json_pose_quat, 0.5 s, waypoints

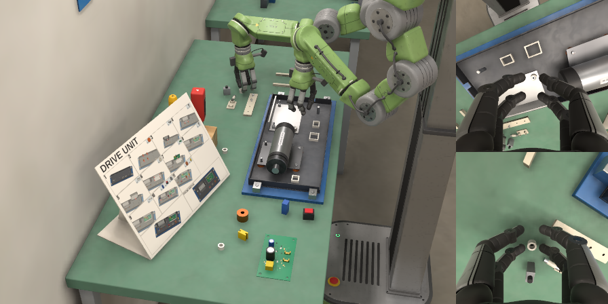R 554 -234 25, -7 -3 -100, -50 87 1, 23, tips 19 -20 146, 18 20 146, -18 20 146, -18 -20 147. L 321 23 120, 0 0 -100, 38 93 0, 21, tips 18 19 146, 18 -19 146, -18 -18 146, -18 18 146. Base. Camera 201 1750 1246, 17 -78 -61, -98 -20 -2
{"right": {"position": [0.554, -0.234, 0.025], "rotation": [0.039, 0.257, -0.966, 0.007], "gripper": 0.023, "thumb": [0.019, -0.020, 0.146], "index": [0.018, 0.020, 0.146], "middle": [-0.018, 0.020, 0.146], "ring": [-0.018, -0.020, 0.147]}, "left": {"position": [0.321, 0.023, 0.120], "rotation": [0.001, 0.193, 0.981, 0.000], "gripper": 0.021, "thumb": [0.018, 0.019, 0.146], "index": [0.018, -0.019, 0.146], "middle": [-0.018, -0.018, 0.146], "ring": [-0.018, 0.018, 0.146]}, "base": [0.000, 0.000, 0.000]}

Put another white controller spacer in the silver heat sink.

{"right": {"position": [0.555, -0.233, 0.016], "rotation": [0.036, 0.256, -0.966, 0.008], "gripper": 0.024, "thumb": [0.019, -0.019, 0.146], "index": [0.018, 0.019, 0.146], "middle": [-0.018, 0.019, 0.146]}, "left": {"rotation": [0.006, 0.191, 0.982, 0.000], "index": [0.018, -0.018, 0.146], "middle": [-0.018, -0.017, 0.146], "ring": [-0.018, 0.018, 0.147]}}
